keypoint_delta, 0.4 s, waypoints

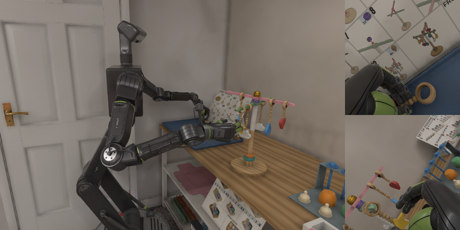R 244 283 912, 46 0 89, 89 7 -46, 30, tips 15 24 125, 24 69 126, 6 69 125, -10 40 66, -22 39 59. L 270 539 1814, 1 100 1, -92 1 -38, 5, tips 15 -37 125, 24 -56 126, 6 -57 126, -10 -40 61, -21 -40 55. Base. Camera 1383, 0 27 96, 100 0 0

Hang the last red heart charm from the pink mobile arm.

R499500500496499502504500498t500500500i500501500m500499500r500500499l500500500 L496436450526494454516495453t501487496i499507498m500507497r500499496l500500497 B500500500
